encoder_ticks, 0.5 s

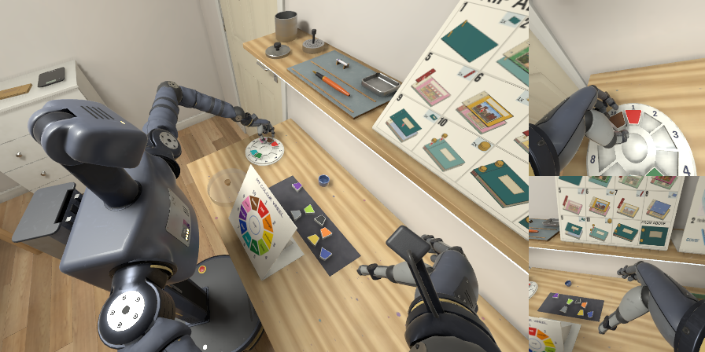R joints 87 54 -36 91 -83 93 -138, 527 -256 526, -8 57 -82, 99 15 0, 96, tips 15 -12 123, 21 106 124, 4 106 125, -13 107 122, -28 104 102. L joints 34 91 -72 86 95 -9 36, 461 584 51, 22 -35 -91, -82 -58 2, 28, tips 15 -16 124, 15 -77 125, 6 -42 70, -10 -41 61, -22 -39 55. Torso joints 705. Camera 331 -353 915, 5 63 -78, 98 -20 -10
3043,2666,1641,3078,1099,3111,481,96,15,-12,123,21,106,124,4,106,125,-13,107,122,-28,104,102,2430,3080,1228,3023,3134,1941,2461,28,15,-16,124,15,-77,125,6,-42,70,-10,-41,61,-22,-39,55,705

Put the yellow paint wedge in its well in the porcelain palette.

3043,2666,1641,3077,1099,3111,481,96,15,-12,123,21,106,124,4,106,125,-13,107,122,-28,104,102,2545,3123,1139,3183,3635,1888,1887,30,15,-16,124,15,-77,125,6,-43,73,-10,-41,65,-21,-39,59,705
